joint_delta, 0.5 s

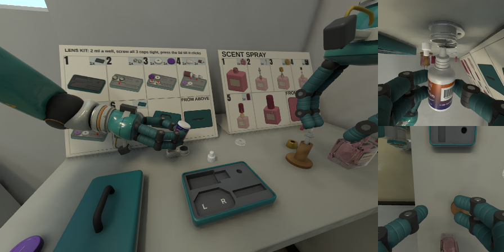R joints 102 100 -87 142 96 -75 60, 313 -289 131, -1 0 -100, 100 6 -1, 32, tips 0 -25 145, 12 24 147, -12 24 147. L joints 108 39 -129 85 -129 -48 120, 464 -63 66, -13 -95 -27, 99 -14 0, 26, tips 0 22 145, 12 -21 146, -12 -21 146. Torso joints 445. Base. Head -14 26. Camera 194 -23 216, 87 -22 -44, -25 -97 0

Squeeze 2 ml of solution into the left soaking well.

R500500500500500500500501t500499500i500500500m500500500 L500500500500500500500485t500488495i500509497m500509497 E500499
